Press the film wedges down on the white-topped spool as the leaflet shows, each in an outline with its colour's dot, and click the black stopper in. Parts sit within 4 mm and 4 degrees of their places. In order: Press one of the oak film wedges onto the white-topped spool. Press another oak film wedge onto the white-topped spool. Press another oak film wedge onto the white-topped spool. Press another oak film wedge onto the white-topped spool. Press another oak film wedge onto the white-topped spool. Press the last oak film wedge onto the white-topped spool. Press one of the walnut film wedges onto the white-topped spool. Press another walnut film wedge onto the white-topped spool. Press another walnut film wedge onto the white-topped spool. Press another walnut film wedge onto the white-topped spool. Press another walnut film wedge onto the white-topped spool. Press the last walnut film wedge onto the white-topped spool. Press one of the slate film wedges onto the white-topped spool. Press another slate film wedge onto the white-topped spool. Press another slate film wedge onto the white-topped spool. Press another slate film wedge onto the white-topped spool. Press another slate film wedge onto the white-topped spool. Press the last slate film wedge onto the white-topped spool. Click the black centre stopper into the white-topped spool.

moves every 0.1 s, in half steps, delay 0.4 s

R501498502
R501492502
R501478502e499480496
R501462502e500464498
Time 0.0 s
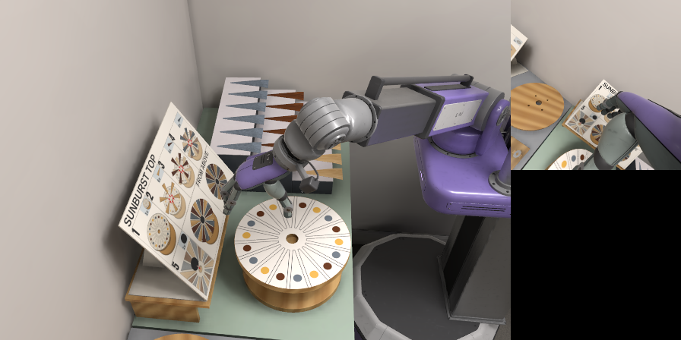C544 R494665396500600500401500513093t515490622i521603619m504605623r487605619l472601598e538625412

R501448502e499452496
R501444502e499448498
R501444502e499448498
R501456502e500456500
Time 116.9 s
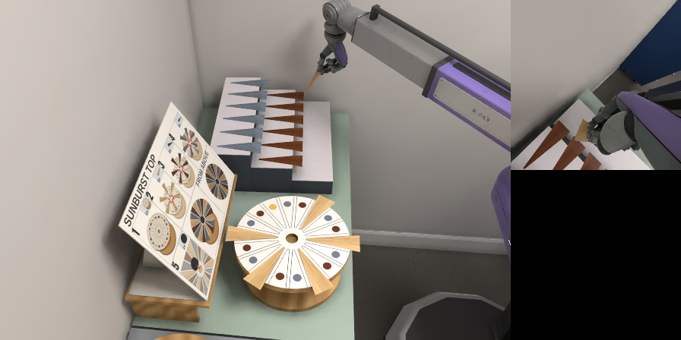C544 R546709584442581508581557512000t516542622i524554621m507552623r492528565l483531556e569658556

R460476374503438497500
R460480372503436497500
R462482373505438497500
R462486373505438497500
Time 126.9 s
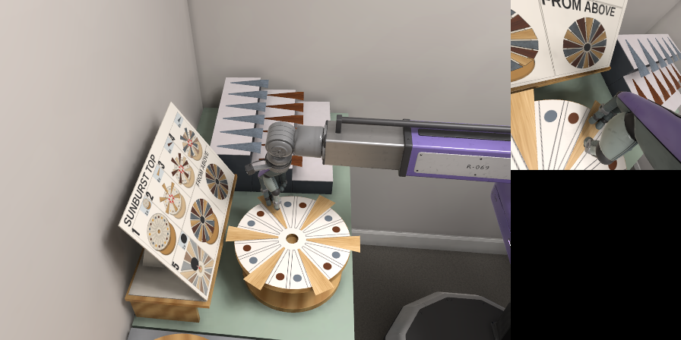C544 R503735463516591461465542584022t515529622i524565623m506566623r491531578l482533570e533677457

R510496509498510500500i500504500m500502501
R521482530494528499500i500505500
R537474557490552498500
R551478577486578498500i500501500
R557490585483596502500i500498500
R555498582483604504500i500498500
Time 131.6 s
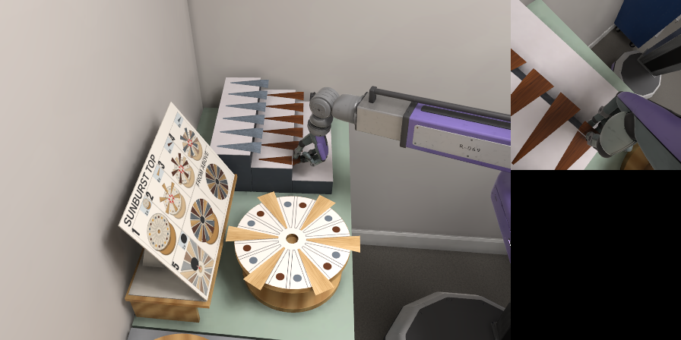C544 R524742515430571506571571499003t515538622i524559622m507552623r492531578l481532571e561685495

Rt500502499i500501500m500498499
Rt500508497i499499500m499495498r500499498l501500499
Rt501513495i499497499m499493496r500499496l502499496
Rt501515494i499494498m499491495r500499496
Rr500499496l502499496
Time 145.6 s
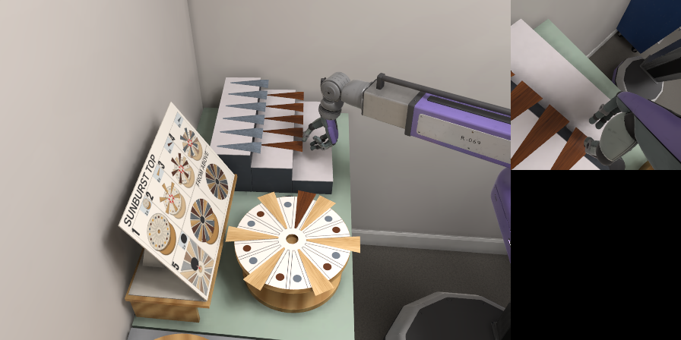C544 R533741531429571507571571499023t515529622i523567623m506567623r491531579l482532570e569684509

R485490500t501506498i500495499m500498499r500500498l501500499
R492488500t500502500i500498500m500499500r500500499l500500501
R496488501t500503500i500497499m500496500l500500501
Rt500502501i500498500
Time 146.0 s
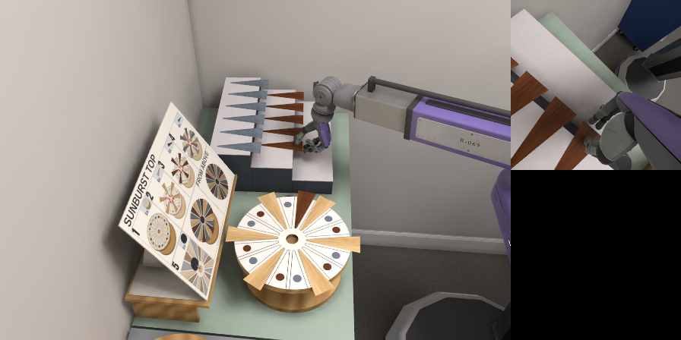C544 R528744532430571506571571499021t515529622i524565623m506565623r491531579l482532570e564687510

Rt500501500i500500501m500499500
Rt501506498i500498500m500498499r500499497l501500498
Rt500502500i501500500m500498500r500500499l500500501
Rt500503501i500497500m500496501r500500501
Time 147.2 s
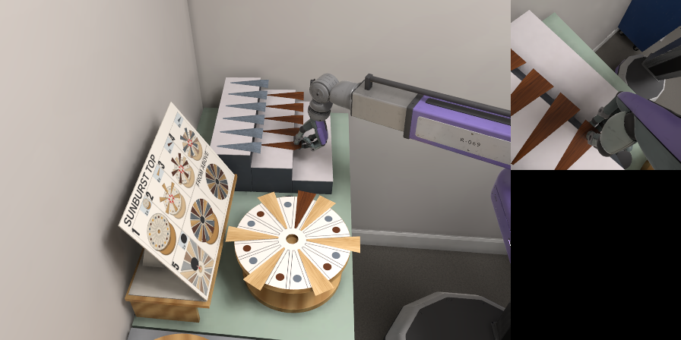C544 R526742532429571506571571499000t515540622i524555621m507555623r491531578l481532571e561685510

Rr500499496l502499496
Rt502512495m500495498r500499496l502499496
Rr500499496l501499496
Rr500499496l501499496
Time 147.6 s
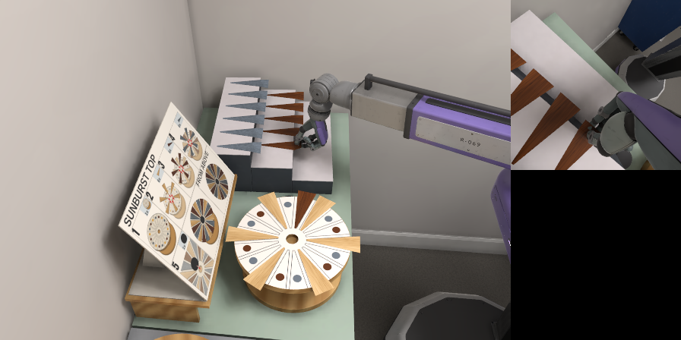C544 R526742532429571506571571499000t515541621i523554621m506553622r491531576l482532568e561685510

Rt501512495m499496498r500499496l501500496
R500490500r500499496
R498478500r500499496l500500498
R492464500r500499496l500500498
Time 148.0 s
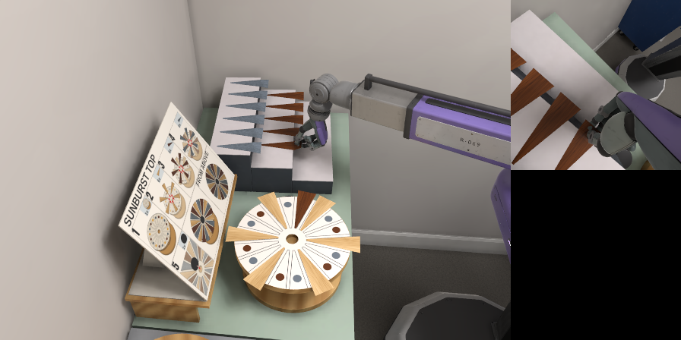C544 R526742532429571506571571499000t515542621i523554620m506553622r492529572l483530563e561685510

R484452500498500500500
R479442501r500500497l500501499
R479434503
R481430501
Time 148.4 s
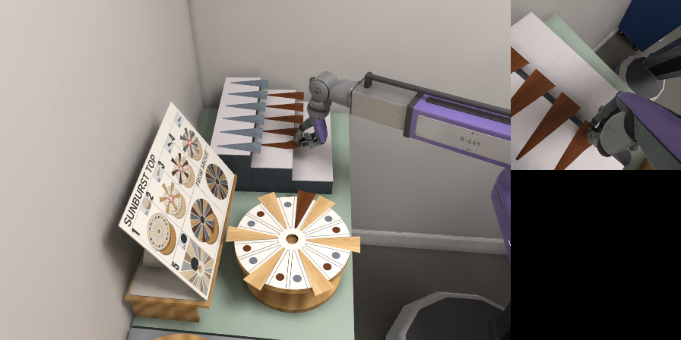C544 R525740532429571507571571499000t515542621i523553620m506553622r492528568l483530559e561684510

R481430501t501510496i498492498m500494497r500501498
R487426501
R500422502
R504436501
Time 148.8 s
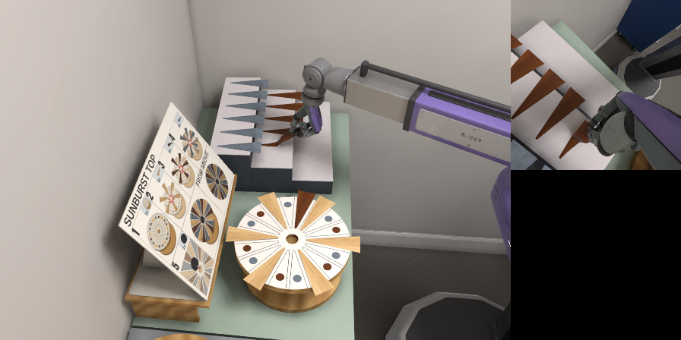C544 R520729532430571506571570498000t515543621i524554621m506554622r492528566l483531557e557675511

R504466499
hold
hold
hold
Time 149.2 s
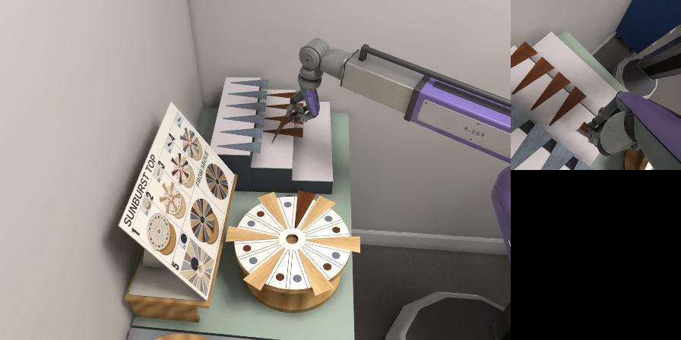C544 R518714533430571506571570498000t515542621i523553621m506554622r492529565l483531557e554663512

hold
R498480475500488498500
R493464447501470496500
R485460414502440490500
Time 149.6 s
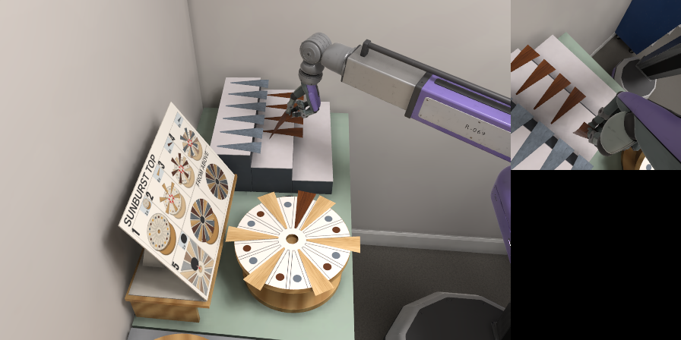C544 R519712532430571506571570498000t515542621i523553621m506554622r492529565l483531557e554660512

R478466393502412486500
R475474386504398484500
R475482388506394485500
R474486390509392488500t500511495r500500498l501500500
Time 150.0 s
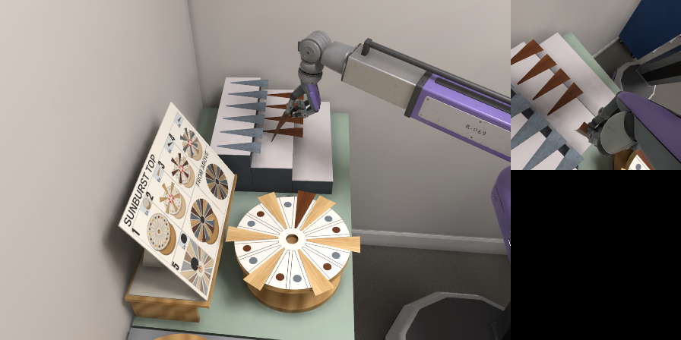C544 R518708525431572497572569509000t515542621i523553621m506554622r492529565l483531557e554657508

R472488392511390490500
R472490392512392493500
R471494385514392493500
R472496382515392498500
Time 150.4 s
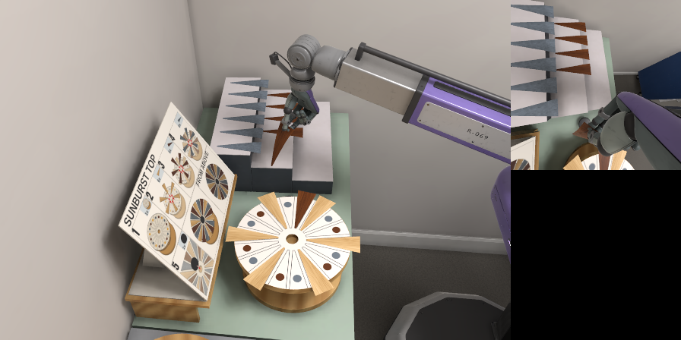C544 R513703502456580459555560558000t515542621i523553621m506554622r492529565l483531557e546651495

R473498378515394500500
R475502378514402503500
R476508382511414505500
R481518406507442504500
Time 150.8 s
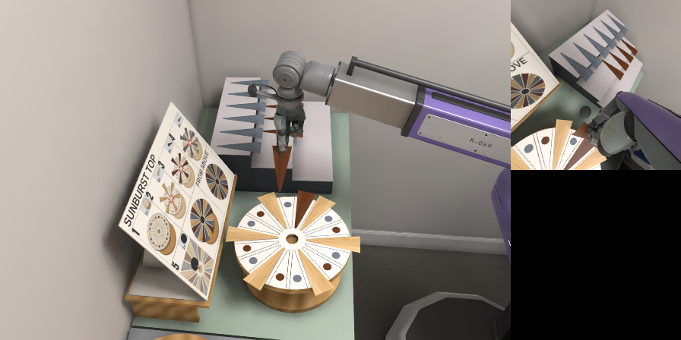C544 R509702479498586449502551586000t514542621i523552620m506554622r492529564l483531556e538650476

R481526435501468502500
R481534479500488502500
R477536511
R474536530
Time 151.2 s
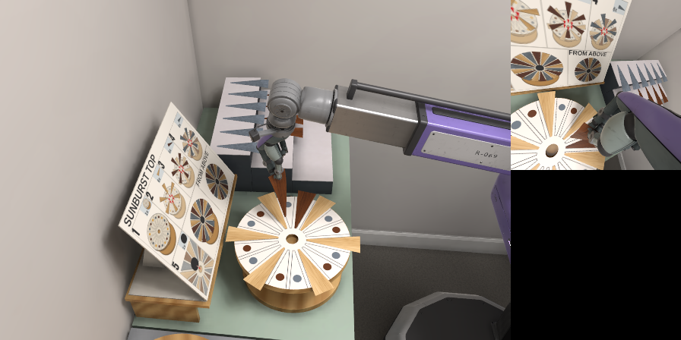C544 R505703455525590466448543574000t514542621i523552620m506554622r492529564l483531556e534650453

R472534536
R472532536
R475530533
R481522524
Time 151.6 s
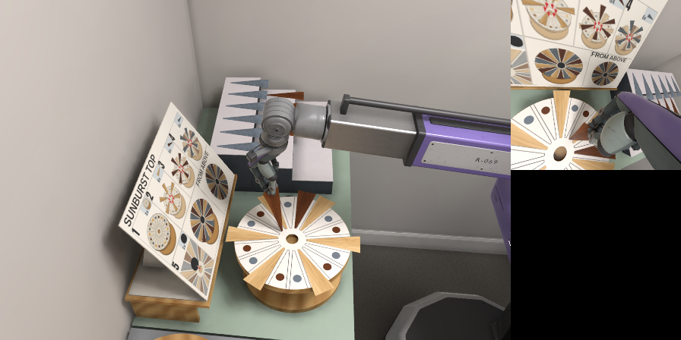C544 R500711452528591469441542569000t514542621i523552620m506554622r492529564l483531556e531656447

R490514514
R498506508
Rt500510496
hold
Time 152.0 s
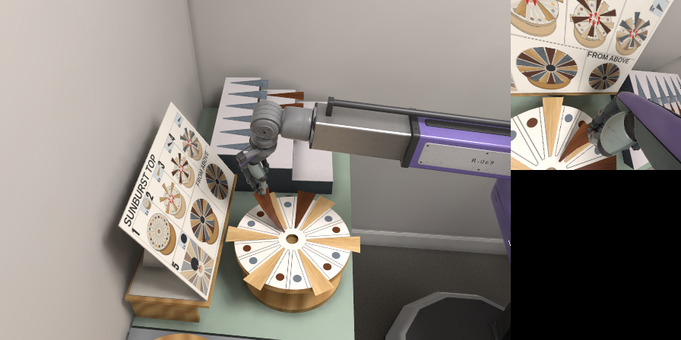C544 R494717458528591468441542569000t514542621i523552620m506554622r492529564l483531556e525662453

R502498500
hold
hold
R496508507503508497500
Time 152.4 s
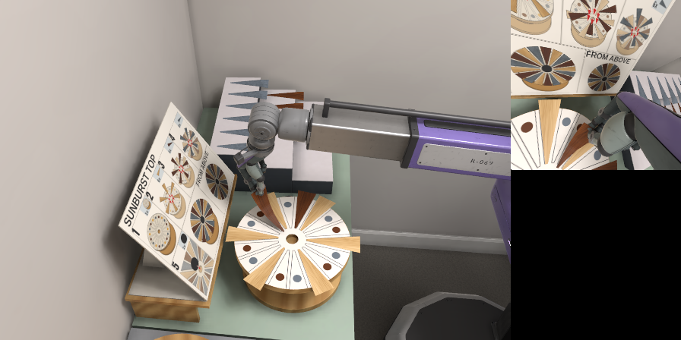C544 R493719459528591468441542569000t514542621i523552620m506554622r492529564l483531556e524664455

R489518512506514491500
R486524513
R488524514
R490528514500502500500
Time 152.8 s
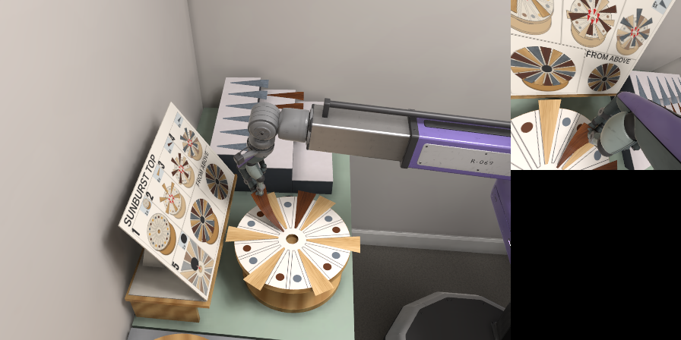C544 R493719459528591468441542569000t514542621i523552620m506554622r492529564l483531556e524664455

R493532513
R494534509
R496534507
R496534507
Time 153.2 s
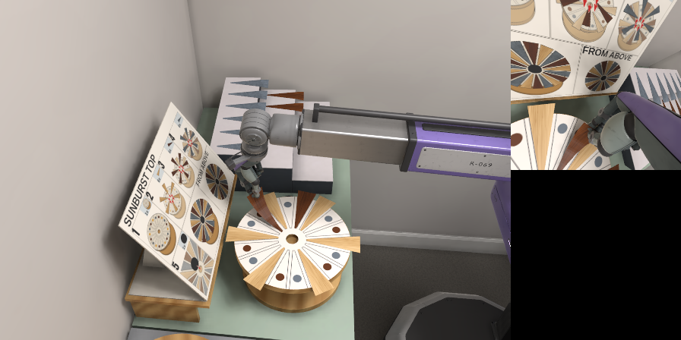C544 R490724462529590469447542574000t514542621i523552620m506554622r492529564l483531556e519667455

R496532509
R497520505
R500508502
hold
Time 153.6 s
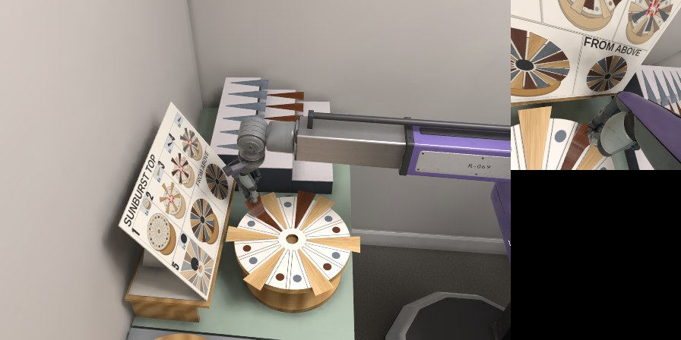C544 R489731464529590469448542574000t514542621i523552620m506554622r492529564l483531556e517673457

hold
Rt501508497i500496499m500495498
Rt500503499i500499499m500498499r500500499
Rt500499500i500501500m500501500r500501500
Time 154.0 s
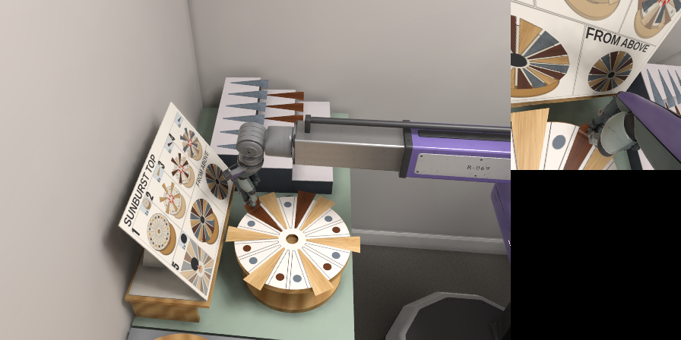C544 R488735465529590469448542574000t514542621i523552620m506554622r492529564l483531556e516677458

Rr499500500
Rt500499500m500501500r500500499
Ri500502501m500501500r500500499
Rt500497500i500504501m500503500
Rt501493500i500510502m500507500r500500503l500499503
Rt501490500i501515502m500510500r499501506l499500508
Ri500514501l499500507
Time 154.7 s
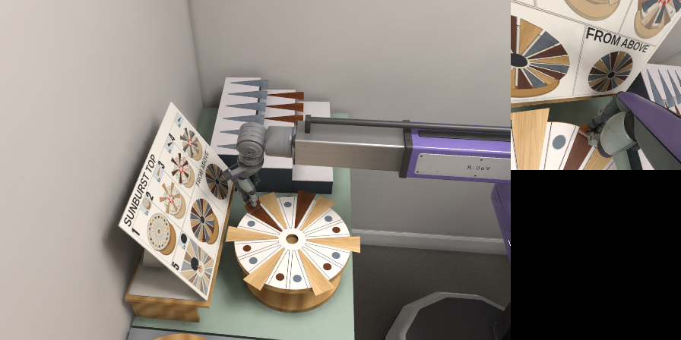C544 R488735465529591469448542574000t514540622i523553621m506555622r492529564l483531556e516677458

Ri500511500m500504500l500502509
Ri500503500r500501503
R501500502i501497500m500501501r500501503l500502505
R499514504i501495500r499501503l500501503
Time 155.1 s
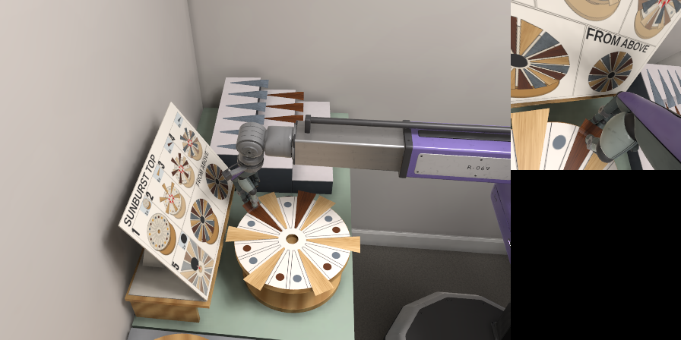C544 R488735464529590469448542574018t514532622i523565623m506565623r492529569l482530561e516677458

R499530506i500496500r499501503l500501502
R499526506l501501502
R499510504r500500502
R490496514497496503500m500499500l501500501
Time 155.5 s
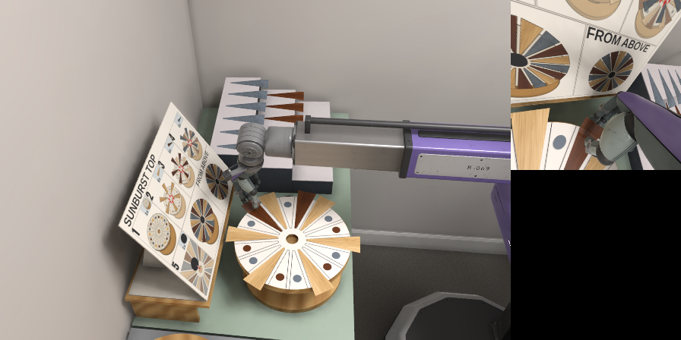C544 R488736465529591469448542574024t514529621i524569623m506567623r492531574l482532568e516678458

R484486523497492505500
R486462521496492507500
R496442509497496505500
R506436500497500503500
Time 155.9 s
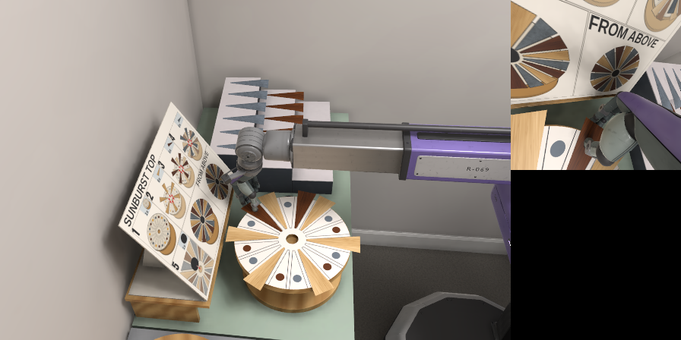C544 R487739465529590469447543574024t514528622i524566623m506567623r491532577l482532570e515681459

R516446487
R531466469
R548484448
R562502433500494500500
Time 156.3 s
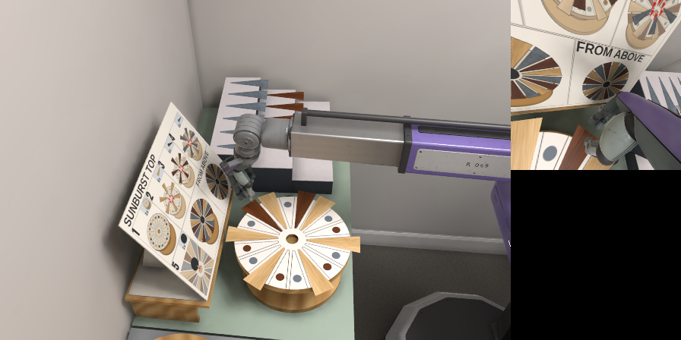C544 R484732468527591467443542570022t514529622i524566623m506566623r491532578l482532570e514676463

R571516423500488500500
R567526422500490500500
R560532427
R541536444
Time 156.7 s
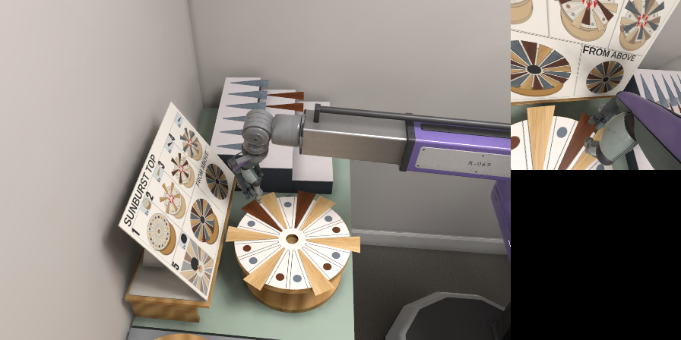C544 R491726461527591467443542570022t514529622i524566623m506566623r491532578l482532570e520670458

R524534463
R509524482
R500506498
R487492519m500501500
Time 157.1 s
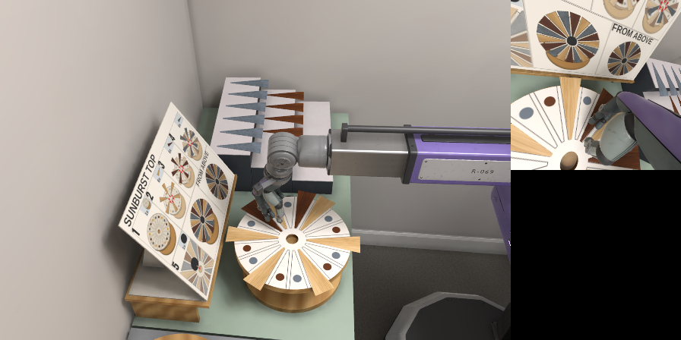C544 R504732446528591469439542567022t514529622i524566623m506566623r491532578l482532570e534674445

R474484537i501502500m500502500
R478494536
R492510516
R501514504
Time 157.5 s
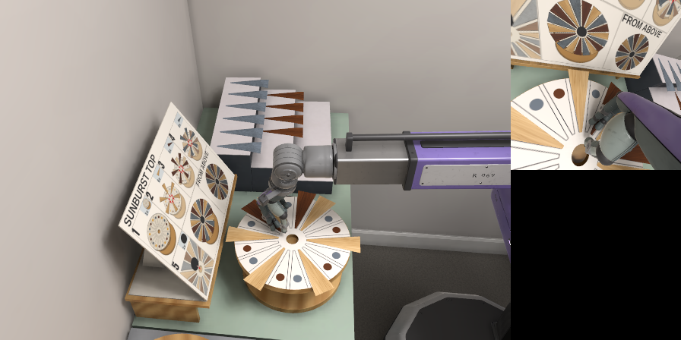C544 R505735443528591469439542567021t514529622i523564623m506564623r491532578l482532570e536678441

R501504504
R491492520i500501500
R480484536
R483494535i499502500
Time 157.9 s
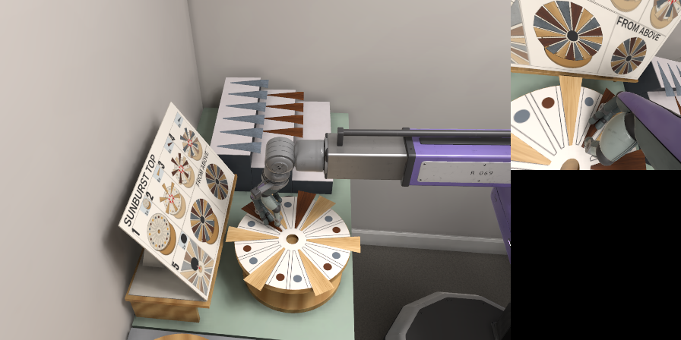C544 R501735448528591469439542567022t515529622i524565623m506566622r491532578l482532570e532677445

R494510515
R501514502
R501504502
R490492516i501501501
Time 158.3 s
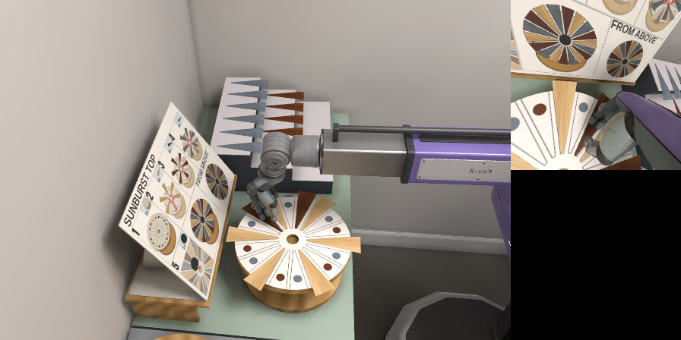C544 R499734452528591469439542567022t515529622i524566623m506566623r491532578l482532570e530677448

R479484528i501502501
R481494524
R493512511
R502514500
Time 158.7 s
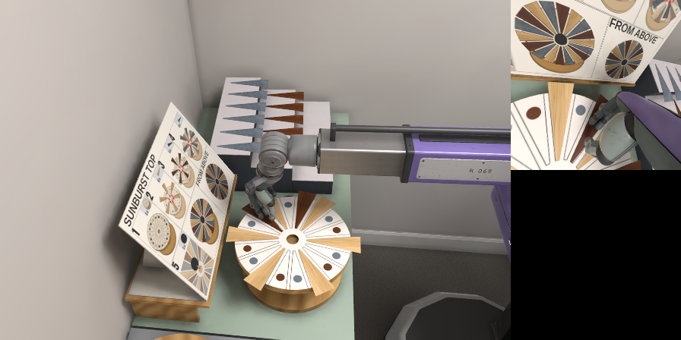C544 R498735453528591469439542567021t515529622i523564622m506565622r491532578l482532570e529678450

Ri500501500
hold
hold
R514492524498510500500t500499500i500503500
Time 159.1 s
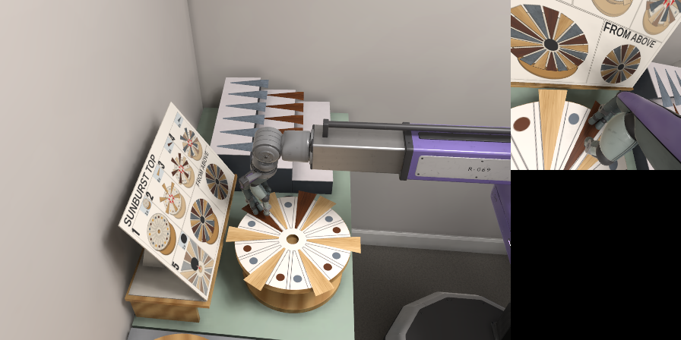C544 R495735457528591469439542567022t515529622i524565623m506566623r491532578l482532570e525677453

R527480554497522497500i500504500m500502501
R543474589493548496500
R554480611489574495500i500501500m500501500
R561492623484592496500i500499500
R562498621484600498500
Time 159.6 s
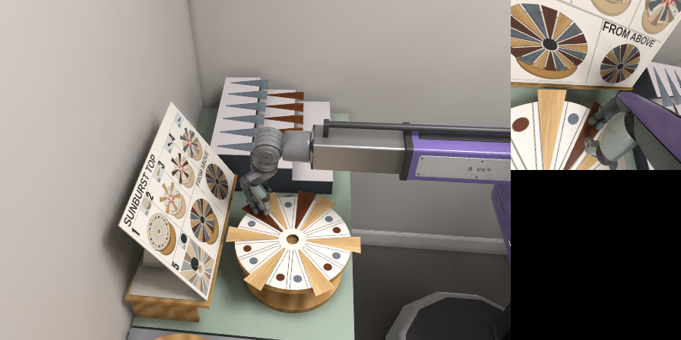C544 R495735459527591468440542568022t515529622i524565623m506566623r491532578l482532570e526677454

R561500617485602500500m500499500
R559502610487602503500
R560506606486602505500
R560508604488602507500
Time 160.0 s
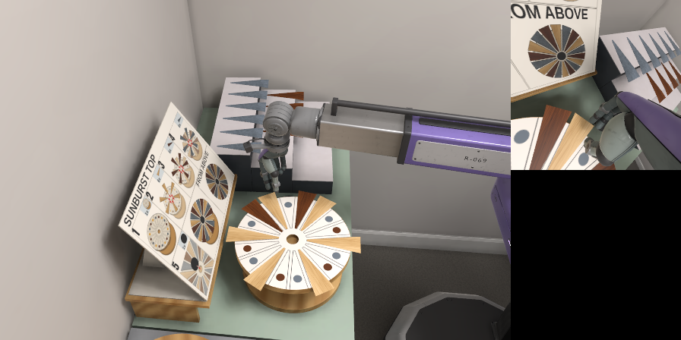C544 R504731478511587452477549584024t514528622i524568623m506567623r491532578l482532570e533674473

R558510604489602510500
R558512604491602510500
R558514606493600511500
R555516607497596514500
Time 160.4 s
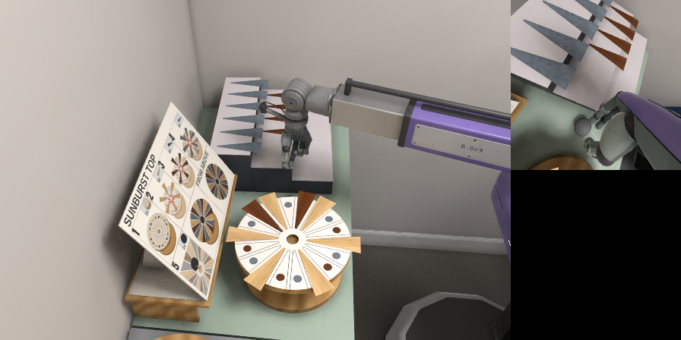C544 R514732501473581449534558574024t514528622i524567623m506567623r491532578l482532570e545675493

R552518602499582512500
R546522594500562508500
R536522579501536502500
R523520562502514500500
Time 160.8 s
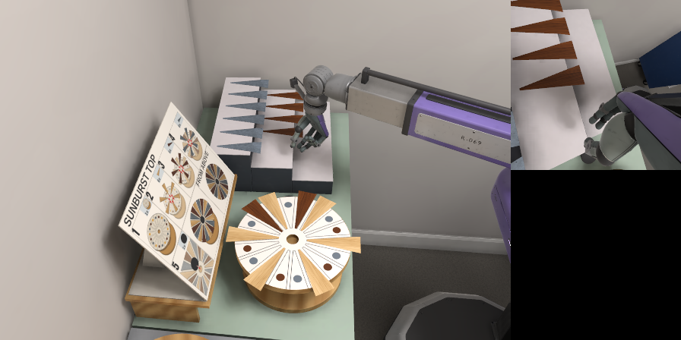C544 R525734523438575475568566531024t514528622i524567623m506566623r491532578l482532570e559678508

R513516536
R506512518
R503508505
hold
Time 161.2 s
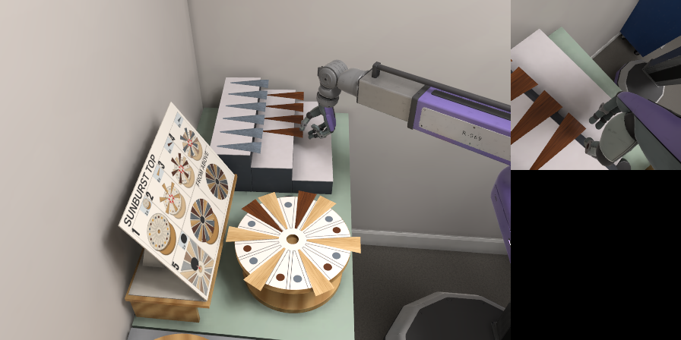C544 R533739543429571505571571499024t514528622i524567623m506566623r491532578l482532570e568682520

hold
hold
hold
hold
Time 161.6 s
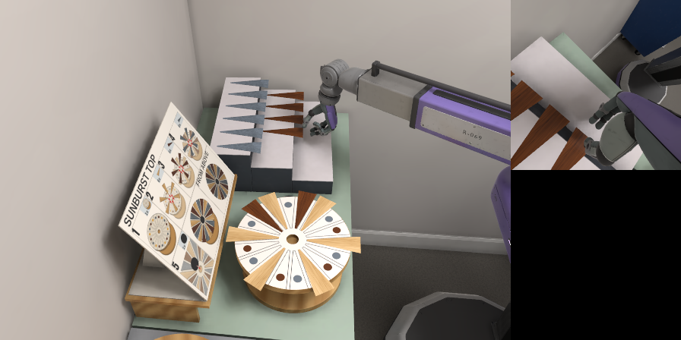C544 R535741548429570506571571499024t514528622i524567623m506566623r491532578l482532570e569685525

R499498498
hold
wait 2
R490508499
R479518501t501501500i500499500
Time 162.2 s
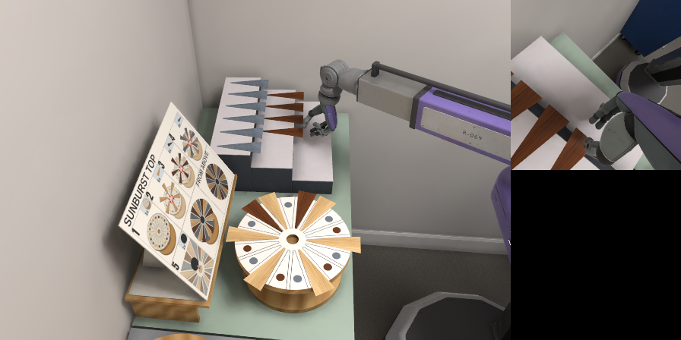C544 R535742548429571506571571499024t514528622i524567623m506566623r491532578l482532570e569685524

R471516501t501503500m500498500
R472506503t500500501
R479496503t500503500i500497500m500497500
R485490500t500504499i500498500m500498499
R492488500t500501500i500499500m500499500
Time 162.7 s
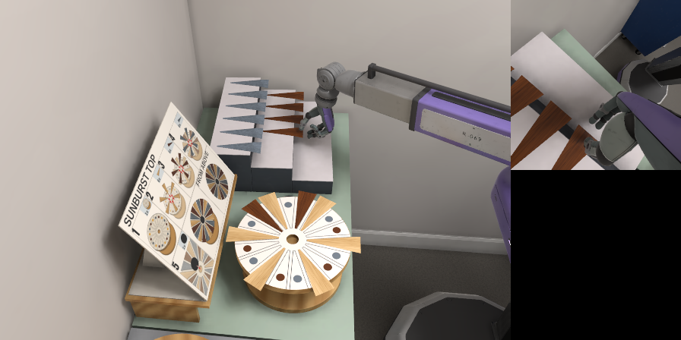C544 R532744548430571506571571499023t515529622i524566623m506566623r491532578l482532570e566686525

R496488499t500503500i500498500m500497500
R498492500t500501500i500499500m500499500
Rt501507498i499496499m500497499r500499498l501500499
Rt500501500i500498499m500498500r500499500l501500501
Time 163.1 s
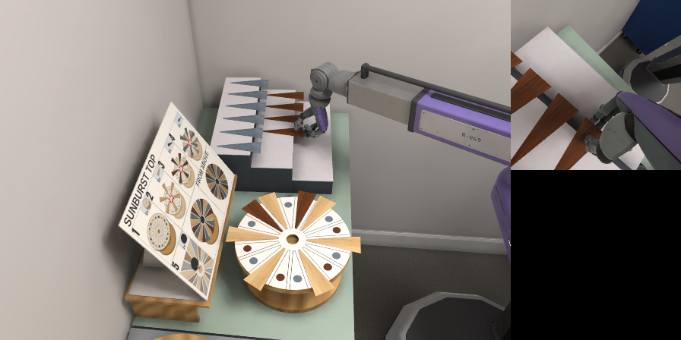C544 R528743549430571506571571499017t515532621i524564623m506563622r491532578l482532570e562687525

Rt500503501i500496500m500496501r500500501
Ri501499500r500500501
Rt500503500m500495500
Rt500504500i500498500m500494500r500500499
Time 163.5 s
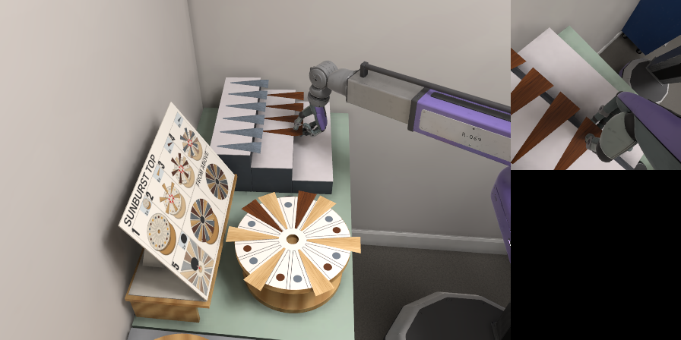C544 R527742549429571506571571499010t516536621i523561622m506561622r491531577l482532570e561685525

Rt499504500i500495499m500494500
Rt499504500i500495499
Rt500499500i500495499
Rt500504498i499499500m500497498l500501500
